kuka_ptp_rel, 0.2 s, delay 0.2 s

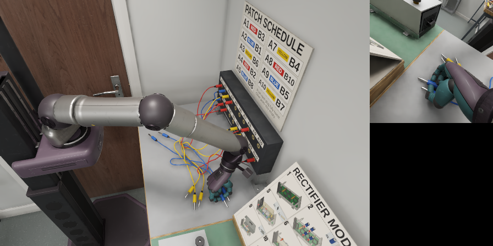R joints 28 79 27 56 129 -78 5, 577 -237 -1, 21 -24 -95, -97 -17 -17, 2, tips 18 34 105, 19 58 107, 6 44 72, -10 40 65, -21 39 58. Torso joints 804. Base. Camera 346 -642 836, 15 71 -69, 98 -22 -1

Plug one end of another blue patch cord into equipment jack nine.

PTP_REL {A1 0.66, A2 -3.73, A3 0.70, A4 3.99, A5 0.50, A6 -0.55, A7 0.98}
GRIP(0.0)
SET_thumb({thumb_x -0.1, thumb_y -0.1, thumb_z 0.4})
SET_index({index_x 0.3, index_y -1.5, index_z 0.0})
SET_middle({middle_x 0.0, middle_y 0.0, middle_z -1.1})
SET_ring({ring_x 0.1, ring_y -0.2, ring_z -2.0})
SET_little({little_x 0.3, little_y 0.5, little_z -1.4})
